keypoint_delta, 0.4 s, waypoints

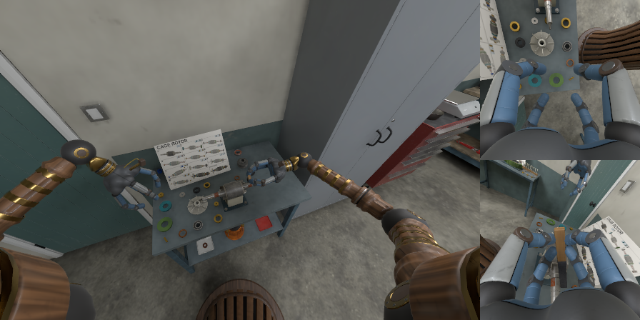R 52 639 488, -95 20 -24, -17 31 93, 24, tips 0 -23 176, 22 2 175, 6 21 175, -19 -1 174. L -398 611 375, 42 91 0, 80 -37 -47, 79, tips 0 49 179, 50 0 179, 0 -50 179, -49 0 179. Base. Head 0 46. Camera 895, 0 72 69, 100 0 0

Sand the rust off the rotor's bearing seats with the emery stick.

R495533539498504509505503478t503509495i484486490m483486492r510513494 L500500500504499498496502503t500500500i500500500m500500500r500500500 B500500500 E499501
